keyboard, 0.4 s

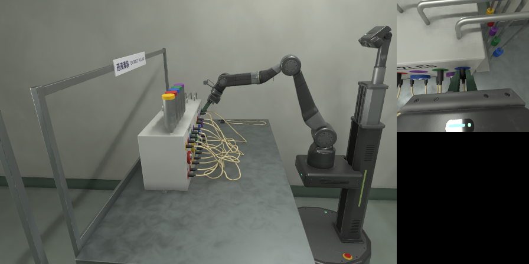R 14 472 1627, -58 81 8, 13 -1 99, 13. Base. Camera 686, -2 36 93, 100 5 0

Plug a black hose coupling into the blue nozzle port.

> d1 r1 z17
